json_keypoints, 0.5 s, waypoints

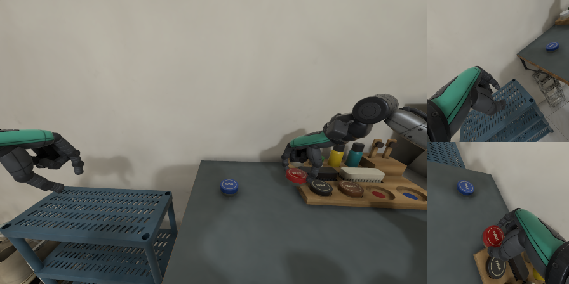R 602 -181 77, 0 0 -100, 76 65 0, 32, tips 15 14 124, 16 79 126, 7 45 62, -10 43 56, -22 41 51. L 433 328 159, 23 -15 -96, -95 16 -25, 14, tips 15 -26 124, 15 -68 125, 6 -43 74, -10 -40 66, -21 -39 60. Base. Head 6 10. Camera 204 10 342, 91 10 -40, 10 -99 -2
{"right": {"points": [602.3, -181.2, 197.0, 582.4, -198.3, 77.0, 622.2, -164.3, 76.9], "thumb": [15.1, 14.5, 124.5], "index": [15.5, 78.7, 125.7], "middle": [6.5, 44.8, 62.5], "ring": [-10.1, 42.9, 55.6], "little": [-21.9, 41.3, 51.2]}, "left": {"points": [405.0, 346.4, 274.4, 416.1, 331.2, 154.6, 449.0, 325.5, 163.4], "thumb": [15.0, -26.1, 124.3], "index": [15.2, -67.8, 125.4], "middle": [6.4, -43.4, 74.3], "ring": [-10.0, -40.2, 65.9], "little": [-21.2, -38.9, 59.6]}, "base": [0.0, 0.0, 0.000], "head": [0.105, 0.174]}

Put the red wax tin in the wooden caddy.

{"right": {"points": [601.8, -379.2, 197.4, 587.4, -391.6, 77.5, 615.7, -367.5, 77.4], "thumb": [16.1, 30.7, 122.4], "index": [16.8, 63.7, 123.6], "middle": [6.6, 44.3, 62.7], "ring": [-10.4, 42.4, 55.7], "little": [-21.5, 41.3, 51.3]}, "left": {"points": [404.8, 346.1, 274.7, 416.0, 331.0, 154.9, 448.9, 325.3, 163.7], "thumb": [15.0, -26.3, 124.2], "index": [15.2, -68.0, 125.2], "middle": [6.4, -43.5, 74.5], "ring": [-10.0, -40.1, 65.9], "little": [-20.9, -38.9, 59.6]}}
